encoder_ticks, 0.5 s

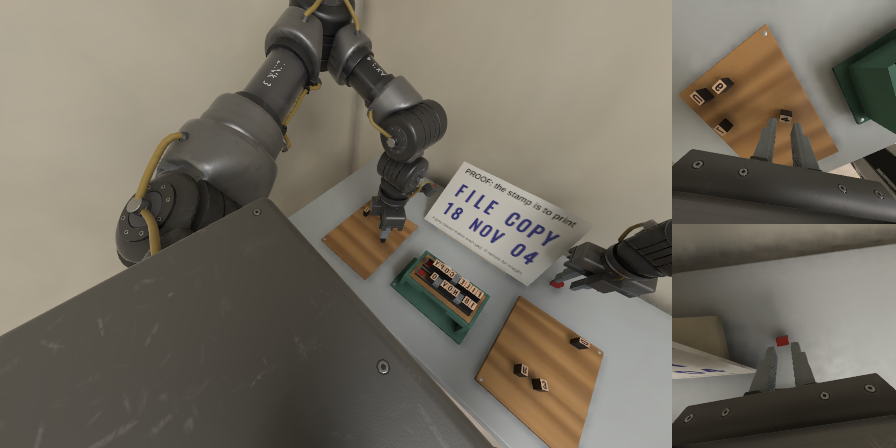R joints 105 10 -127 76 -54 14 -31, 645 -140 48, 16 3 -99, 19 -98 0, 21. L joints 110 33 -122 129 -63 0 -40, 415 236 58, 0 0 -100, -66 -75 0, 21. Torso joints 664. Base. Camera 98 56 551, 38 45 -81, 77 -64 0
3237,2157,599,2918,1438,2202,1690,21,3300,2425,658,3515,1326,2053,1590,21,664,0,0,2048

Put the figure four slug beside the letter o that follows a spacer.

3237,2158,599,2919,1438,2203,1691,21,3276,2419,651,3510,1328,2030,1590,25,664,0,0,2048
